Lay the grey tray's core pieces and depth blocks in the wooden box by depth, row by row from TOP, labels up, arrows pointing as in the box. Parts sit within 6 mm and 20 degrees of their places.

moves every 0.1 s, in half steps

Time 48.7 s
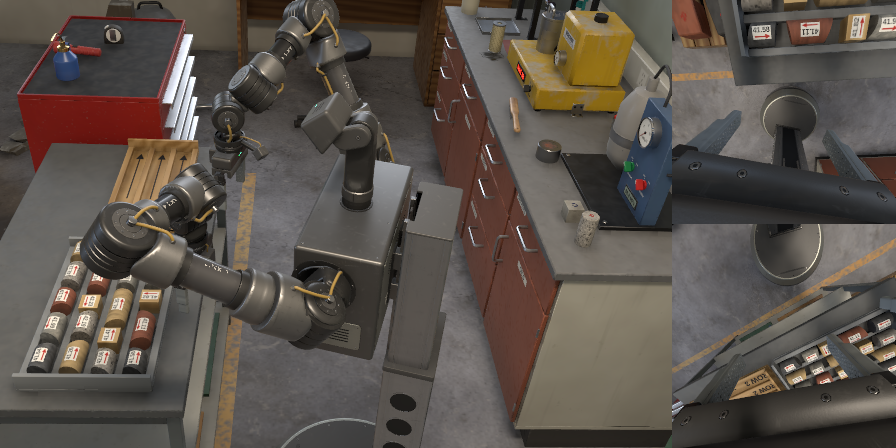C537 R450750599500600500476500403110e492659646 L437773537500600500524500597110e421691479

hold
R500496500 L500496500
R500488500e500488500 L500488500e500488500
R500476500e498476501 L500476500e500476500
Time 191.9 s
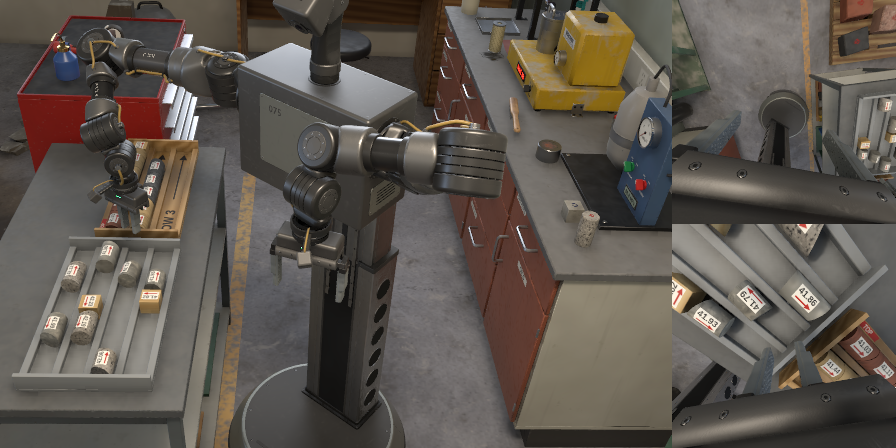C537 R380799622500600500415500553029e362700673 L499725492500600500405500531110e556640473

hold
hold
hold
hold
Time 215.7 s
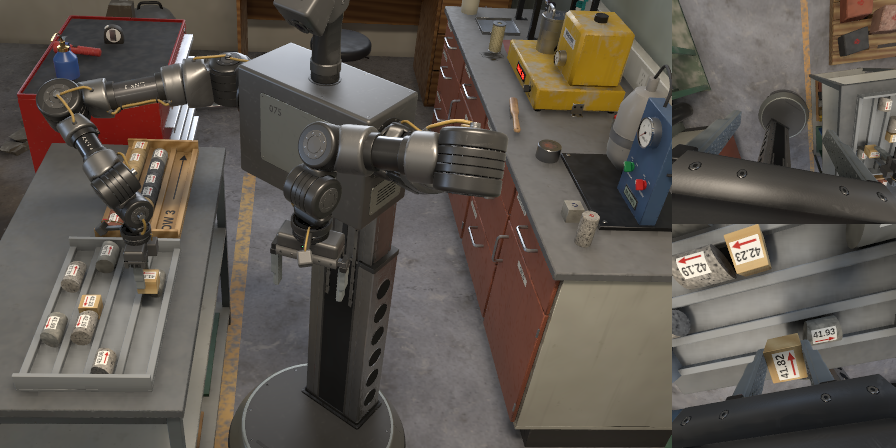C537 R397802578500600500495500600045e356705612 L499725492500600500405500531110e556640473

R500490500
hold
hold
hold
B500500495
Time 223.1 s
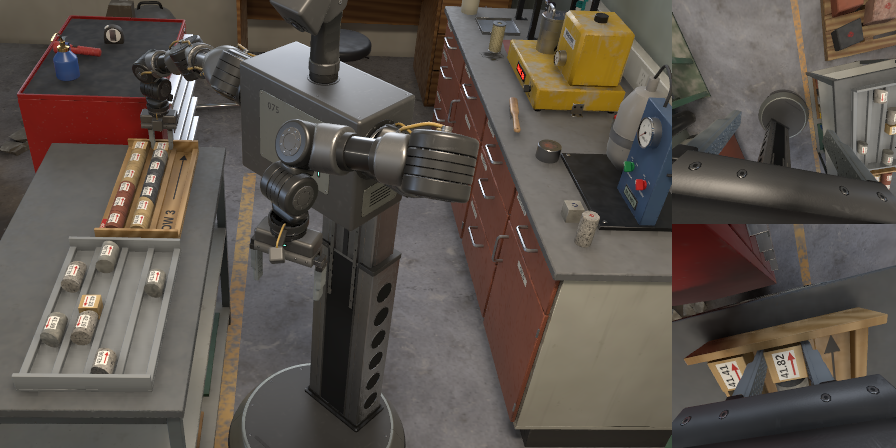C537 R372819757500600500600500504049e409721718 L489725493500600500408500539110e545641469

hold
hold
R499498499
hold
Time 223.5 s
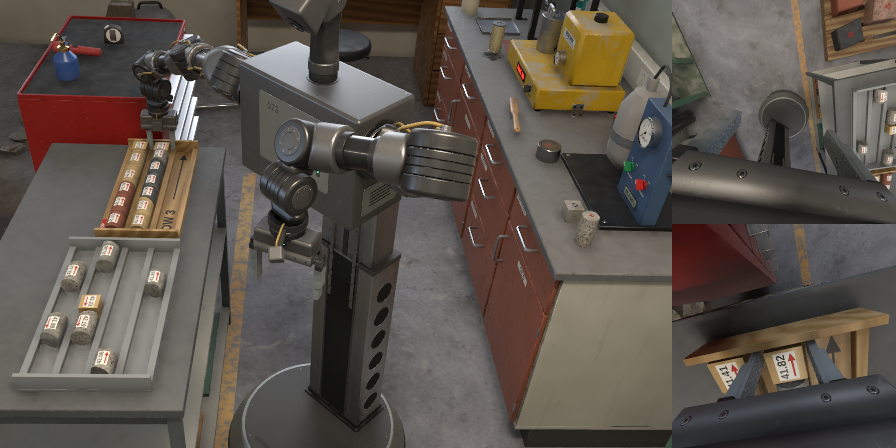C537 R372820757500600500600500504058e409721718 L489725494500600500408500539110e545640469

hold
hold
R500484500
R501468499e521484516
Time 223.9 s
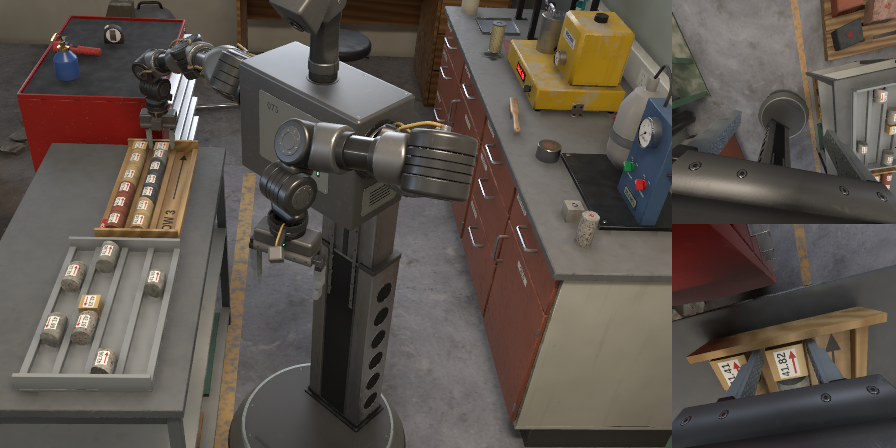C537 R371818757500600500600500504058e410720719 L489725494500600500408500539110e545641469

R503448500
R503440494
R499446462
R496460425
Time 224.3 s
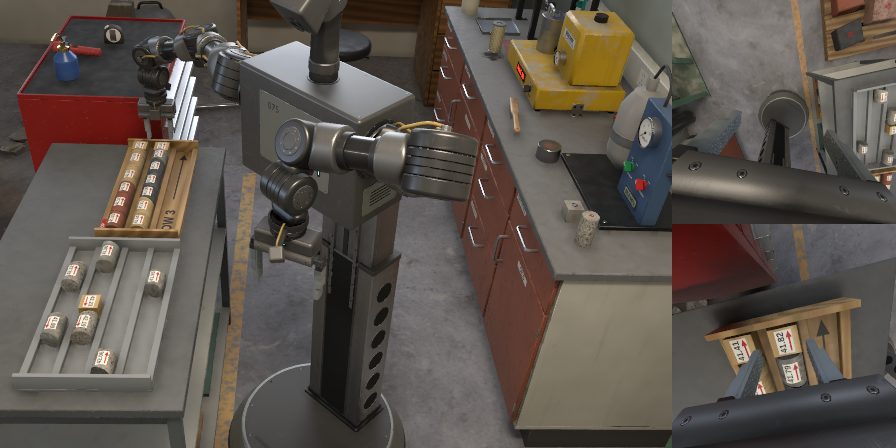C537 R371807752500600500600500504058e417713724 L489725494500600500408500539110e544640469

R492474392
R491486374e534492511
R491496360e511486506
R494502357e492488500
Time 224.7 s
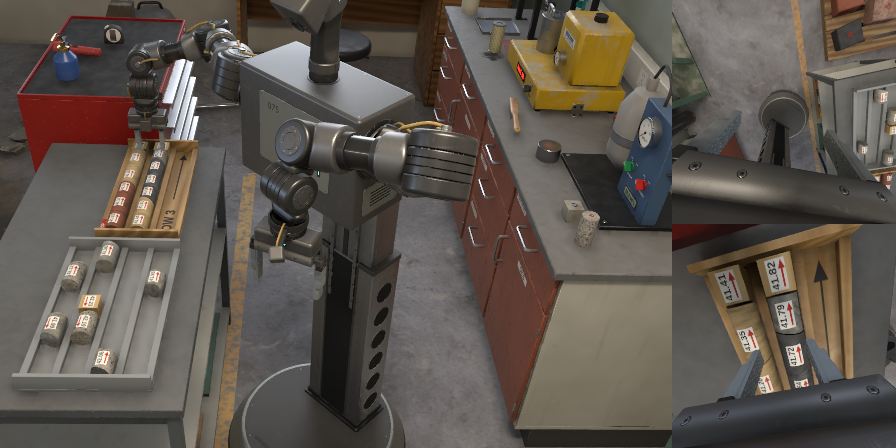C537 R370804727500600501600500504058e425711727 L489725494500600500408500539110e545640469

R492502356e472486494
R492502359e458490489
R494500360e441482483
R492502359e429488474
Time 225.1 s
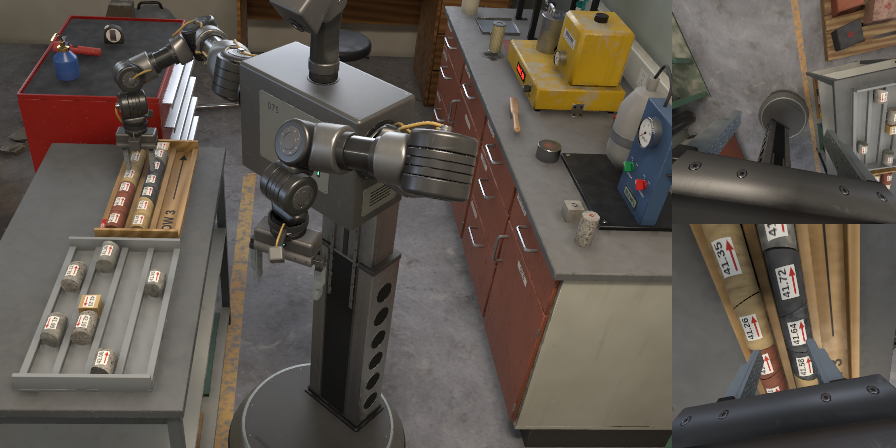C537 R368804699500600501600500504058e417708725 L489725494500600500408500539110e545641469

R492502359e421496466
R491500360e407488454
R489498361e381454437
R492498361e365434415
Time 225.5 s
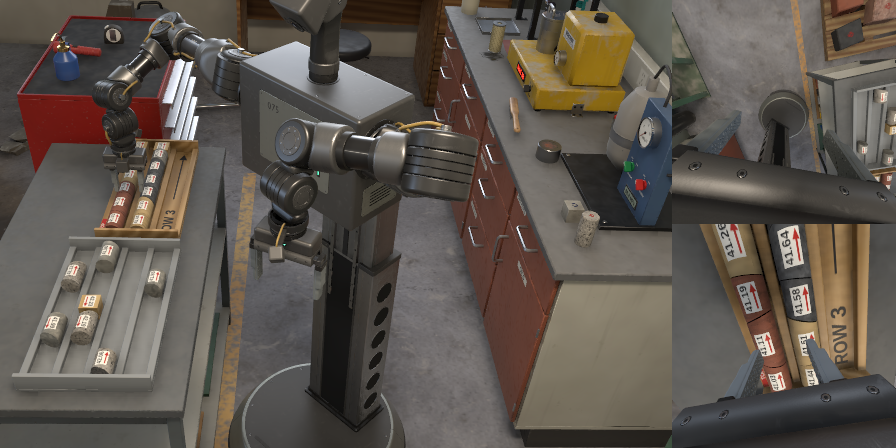C537 R366804671500600501600500504058e398704716 L489725494500600500408500539110e545641469

R493500360e367448395
R493500360e386474388
R492500356e401494381
R493502360e417506379
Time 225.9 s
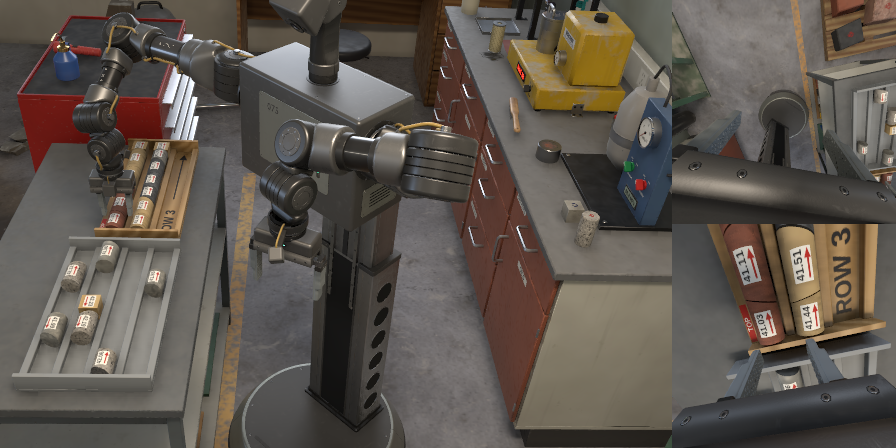C537 R364805642500600500600500504058e373697693 L489725493500600500408500539110e545641469

R493506366e428510380
R493510380
R495516407
R497520441
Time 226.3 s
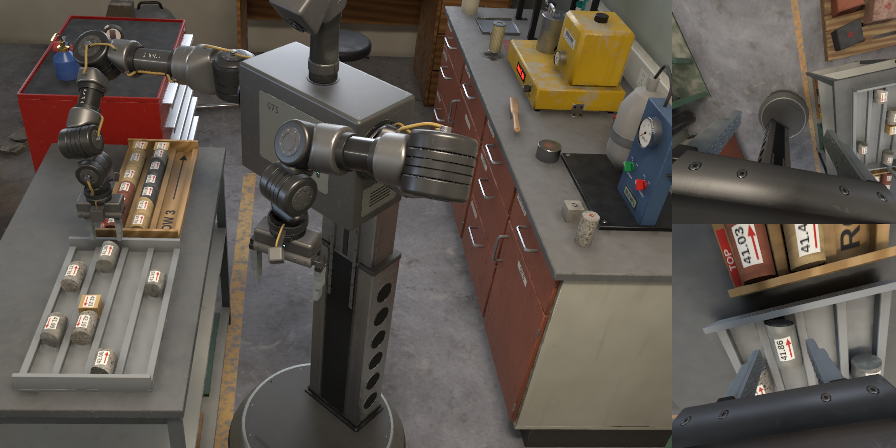C537 R363807620500600500600500504058e361700670 L489725493500600500408500539110e545641469

R500514472
hold
R499500501
hold
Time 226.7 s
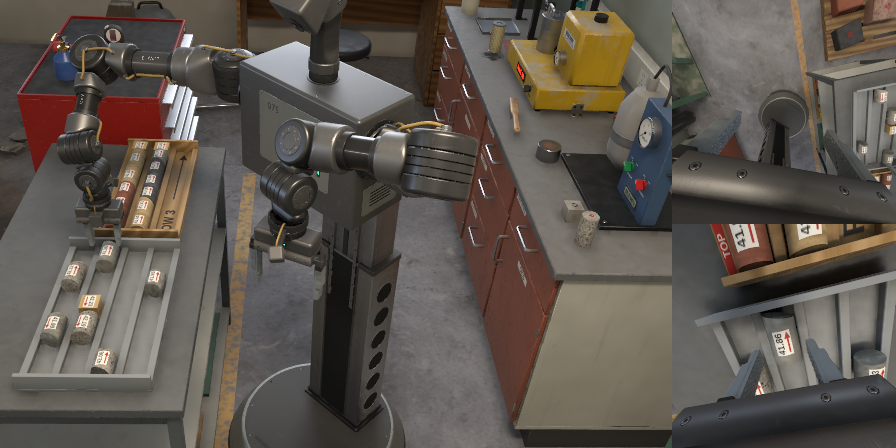C537 R363809618500600500600500504058e360701666 L489725494500600500408500539110e545641469

hold
hold
R500514500
R500532500
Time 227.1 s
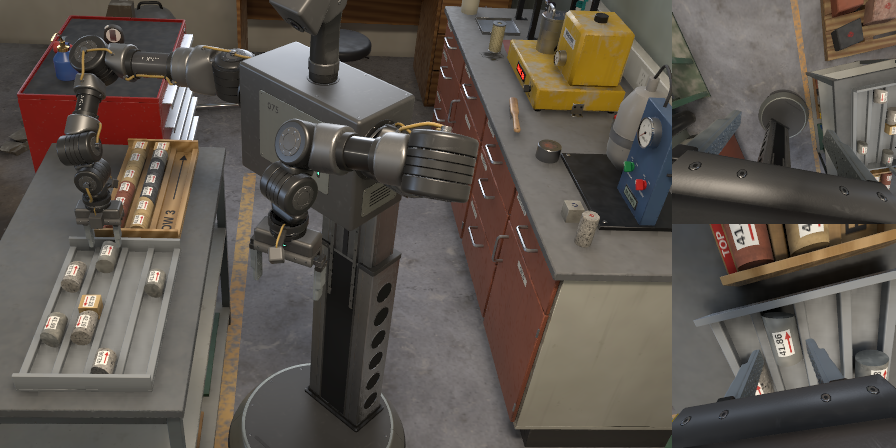C537 R363810617500600500600500504058e360701665 L489725493500600500408500539110e545641469

R500548500
R500552500
R500544500
R500530500
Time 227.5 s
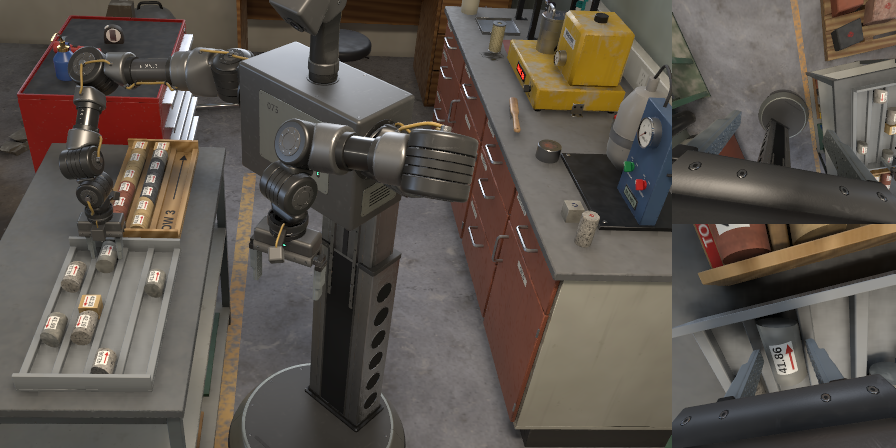C537 R363820617500600500600500504058e359707662 L489725493500600500408500539110e545641469

R500514500
hold
hold
R501500501501500501472
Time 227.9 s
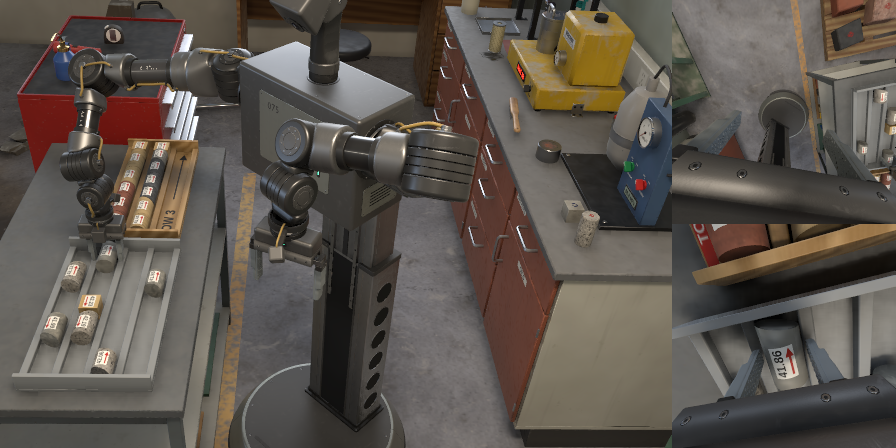C537 R363821618500600500600500504058e359708661 L489725494500600500408500539110e545641469

hold
R501500499500498500500
hold
hold
hold
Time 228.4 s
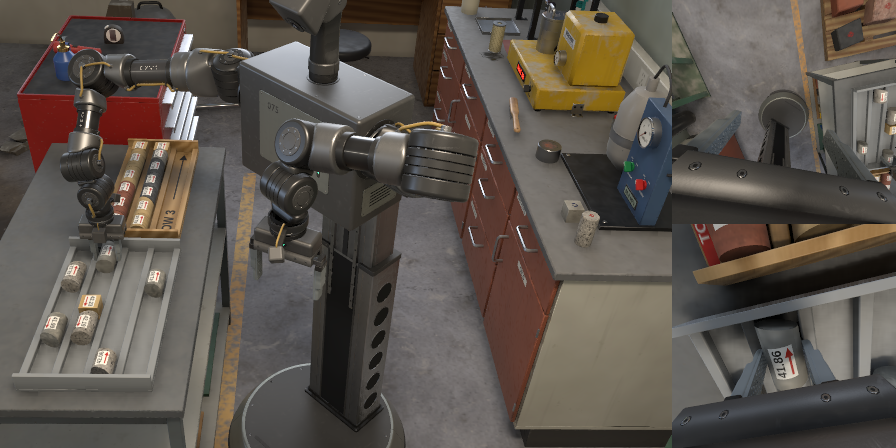C537 R363821618500600500600500505047e359708661 L489725494500600500408500539110e545641469

hold
hold
R500474500
R501446499e500466520
R500416500e501450527
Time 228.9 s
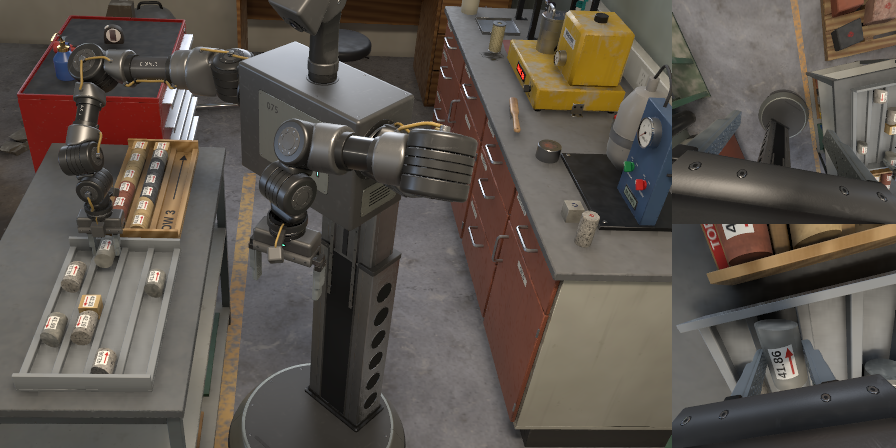C537 R363814617500600500600500505047e359705663 L489725493500600500408500539110e545640469

R506402506
R525416531500502500500
R549442561
R568470588
